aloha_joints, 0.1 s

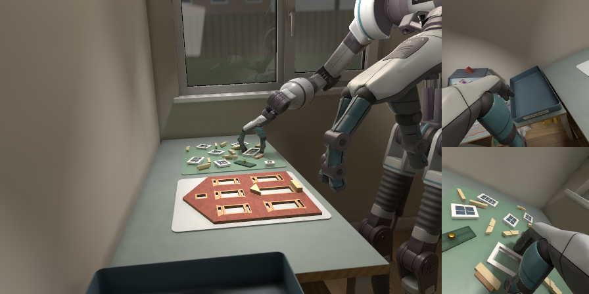R joints -12 56 -10 120 9 -74 82, 437 -480 28, 1 -1 -100, 72 -70 1, 67, tips 21 14 153, 30 101 155, 5 101 154. L joints 32 58 -15 102 52 -73 19, 673 483 282, 0 0 -100, -100 0 0, 119, tips 21 13 152, 30 -130 154, 6 -130 154. Torso joints 569. Base. Camera 977 781 418, -28 -92 -26, -95 30 -5
[0.560, 1.017, -0.259, 1.785, 0.906, -1.278, 0.333, 1.00, 0.021, 0.013, 0.152, 0.030, -0.130, 0.154, 0.006, -0.130, 0.154, -0.217, 0.984, -0.167, 2.090, 0.162, -1.293, 1.431, 0.56, 0.021, 0.014, 0.153, 0.030, 0.101, 0.155, 0.005, 0.101, 0.154, 0.569, 0.000, 0.000, 0.000]

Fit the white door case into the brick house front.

[0.560, 1.017, -0.259, 1.785, 0.906, -1.278, 0.333, 1.00, 0.021, 0.013, 0.152, 0.030, -0.130, 0.154, 0.006, -0.130, 0.154, -0.218, 0.985, -0.166, 2.091, 0.163, -1.295, 1.430, 0.48, 0.021, 0.019, 0.153, 0.030, 0.097, 0.155, 0.005, 0.096, 0.154, 0.569, 0.000, 0.000, 0.000]
